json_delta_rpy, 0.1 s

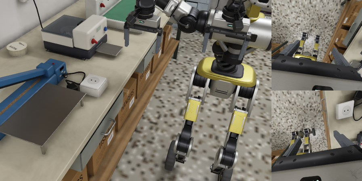R 331 -348 1100, 0 0 -100, 0 -100 0, 110. L 336 -60 1147, 0 0 -100, 0 -100 0, 110. Camera 1194 -88 1589, -75 -24 -61, -34 94 5

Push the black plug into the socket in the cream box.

{"right": {"position": {"x": 0.2, "y": 0.0, "z": -3.1}}, "left": {"position": {"x": 0.2, "y": -0.3, "z": -2.0}}}
